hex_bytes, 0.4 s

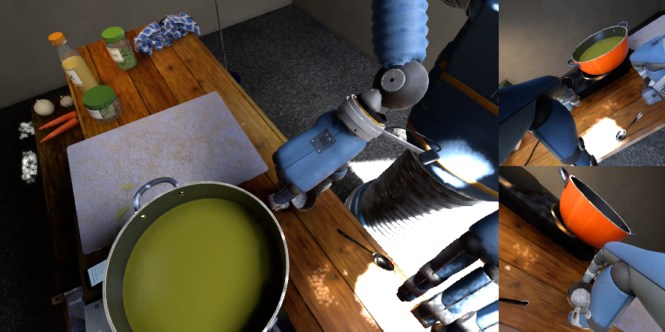R 83 590 317, -10 99 9, -91 -5 -41, 42, tips 27 26 198, 28 117 190, 11 72 101, -18 69 91. L 295 460 120, 0 100 0, 87 0 50, 154, tips 27 17 196, 37 -167 198, 7 -168 200, -22 -169 194. Camera 649, -5 82 57, 100 6 0

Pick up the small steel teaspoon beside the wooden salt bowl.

7ED7E97D87175725B0D348008008008008008008008008008008008007FF800800800800800000800800800800800800800800800800800800
